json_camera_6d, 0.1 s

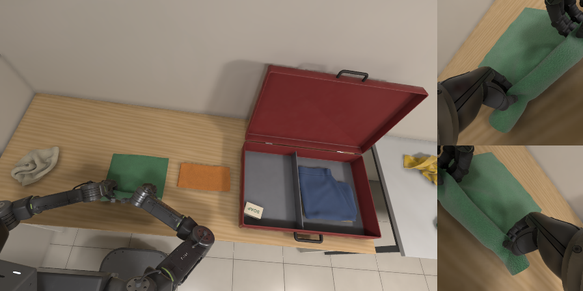R -349 247 1116, -11 64 76, -4 -77 64, 4, tips 14 34 103, 16 51 105, 3 50 105, -10 45 102, -23 46 92. L -508 229 1105, -15 64 75, -13 74 -66, 4, tips 14 -34 103, 17 -52 105, 3 -50 105, -11 -45 102, -23 -47 92. Base. Camera 1965, 12 -44 -89
{"right": {"position": [-0.349, 0.247, 1.116], "rotation": [-0.993, -0.039, -0.114, -0.043, -0.765, 0.642], "gripper": 0.004, "thumb": [0.014, 0.034, 0.103], "index": [0.016, 0.051, 0.105], "middle": [0.003, 0.050, 0.105], "ring": [-0.010, 0.045, 0.102], "little": [-0.023, 0.046, 0.092]}, "left": {"position": [-0.508, 0.229, 1.105], "rotation": [0.979, 0.202, 0.028, -0.135, 0.743, -0.655], "gripper": 0.004, "thumb": [0.014, -0.034, 0.103], "index": [0.017, -0.052, 0.105], "middle": [0.003, -0.050, 0.105], "ring": [-0.011, -0.045, 0.102], "little": [-0.023, -0.047, 0.092]}, "base": [0.000, 0.000, 0.000]}

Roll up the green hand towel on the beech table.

{"right": {"position": [-0.348, 0.239, 1.123], "rotation": [-0.993, -0.037, -0.110, -0.049, -0.726, 0.686], "gripper": 0.000, "thumb": [0.017, 0.060, 0.089], "index": [0.016, 0.033, 0.098], "middle": [0.004, 0.042, 0.101], "ring": [-0.010, 0.044, 0.102], "little": [-0.023, 0.046, 0.092]}, "left": {"position": [-0.509, 0.220, 1.113], "rotation": [0.979, 0.200, 0.026, -0.126, 0.704, -0.699], "gripper": 0.000, "thumb": [0.017, -0.060, 0.089], "index": [0.017, -0.034, 0.098], "middle": [0.004, -0.042, 0.101], "ring": [-0.011, -0.045, 0.102], "little": [-0.023, -0.047, 0.092]}, "base": [0.000, 0.000, 0.000]}
